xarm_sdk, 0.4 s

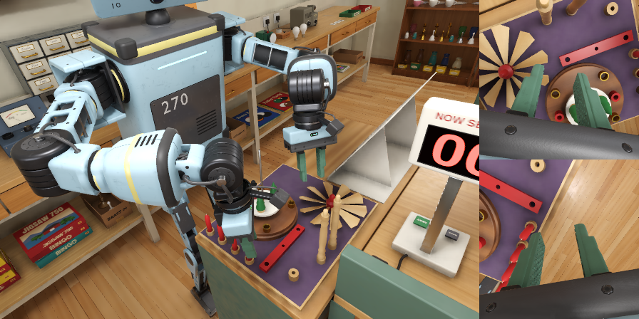R 547 -208 173, 10 10 -99, 68 -73 -1, 35. L 539 18 212, 20 -13 -97, -50 -87 1, 34. Base. Camera 846 -459 665, -63 52 -58, 69 71 -10
right.set_servo_cartesian([547.4, -207.7, 173.4, -179.7, -8.2, 43.1])
right.set_gripper_position(267)
left.set_servo_cartesian([538.9, 17.5, 211.6, 179.2, -13.8, -29.8])
left.set_gripper_position(263)
base.move(0.0, 0.0, 0.0)

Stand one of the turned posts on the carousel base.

right.set_servo_cartesian([547.4, -207.7, 173.0, -179.6, -8.2, 43.1])
left.set_servo_cartesian([601.7, 8.5, 218.6, 179.4, -9.2, -27.5])
base.move(0.0, 0.1, 0.0)
